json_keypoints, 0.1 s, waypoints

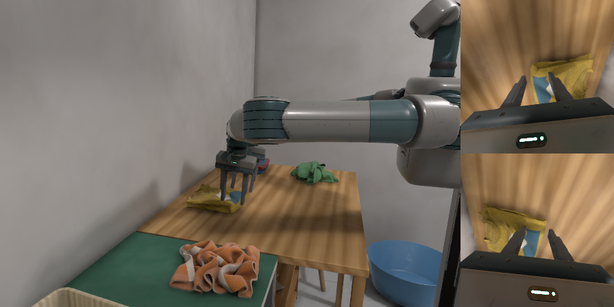R 654 -84 808, 11 18 -98, -99 -9 -13, 60. L 652 46 810, 11 -17 -98, 99 2 11, 60. Base. Camera 334 1135 1254, 28 -93 -24, -96 -29 1
{"right": {"points": [640.2, -105.2, 925.7, 693.4, -80.4, 813.6, 614.4, -87.3, 803.1]}, "left": {"points": [638.3, 66.1, 927.3, 691.1, 46.4, 814.1, 612.0, 45.0, 805.5]}, "base": [0.0, 0.0, 0.000]}

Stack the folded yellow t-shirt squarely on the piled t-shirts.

{"right": {"points": [637.7, -106.1, 909.6, 691.4, -80.8, 797.9, 612.5, -88.2, 786.9]}, "left": {"points": [635.9, 63.3, 911.2, 689.7, 44.2, 798.5, 610.7, 42.2, 789.2]}, "base": [0.0, 0.1, 0.000]}
